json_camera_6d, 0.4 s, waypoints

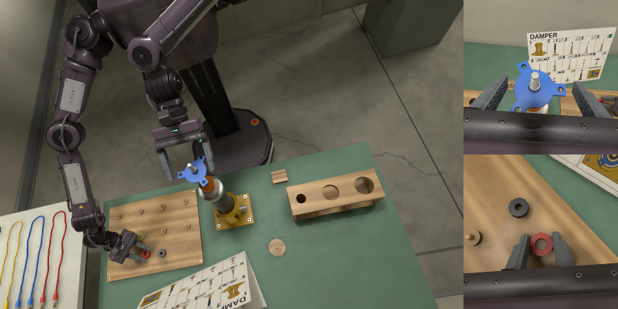R -337 387 1042, 68 51 53, -43 86 -28, 32. L -100 39 656, 25 94 24, -97 23 13, 95. Base. Camera 1745, -21 -40 -89
{"right": {"position": [-0.337, 0.387, 1.042], "rotation": [0.598, 0.038, -0.800, -0.428, 0.860, -0.278], "gripper": 0.032}, "left": {"position": [-0.100, 0.039, 0.656], "rotation": [-0.062, 0.268, -0.961, -0.965, 0.229, 0.126], "gripper": 0.095}, "base": [0.000, 0.000, 0.000]}

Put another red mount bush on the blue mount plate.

{"right": {"position": [-0.350, 0.353, 0.973], "rotation": [0.599, 0.035, -0.800, -0.425, 0.860, -0.281], "gripper": 0.000}, "left": {"position": [-0.106, -0.023, 0.682], "rotation": [-0.069, 0.264, -0.962, -0.969, 0.210, 0.127], "gripper": 0.095}, "base": [0.000, 0.000, 0.000]}
